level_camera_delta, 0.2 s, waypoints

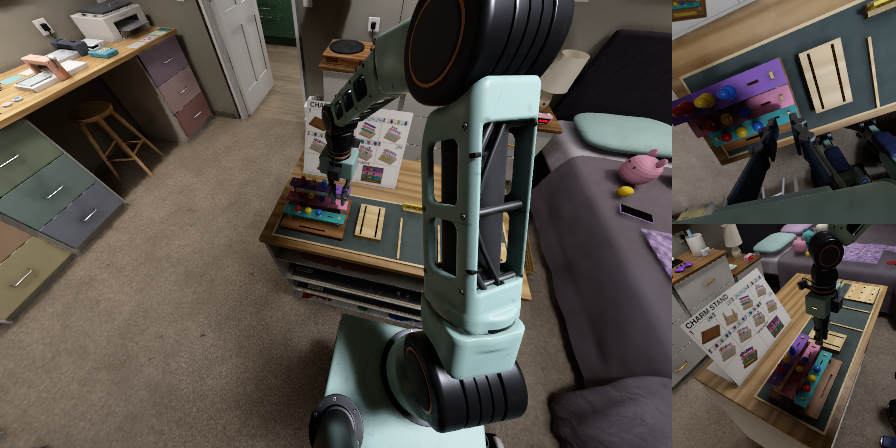R 9 568 489, 0 100 1, 95 0 -32, 22. Base. Camera 731, 0 83 56, 100 0 0

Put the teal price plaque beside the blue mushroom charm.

R554495497499515500500 B500500500
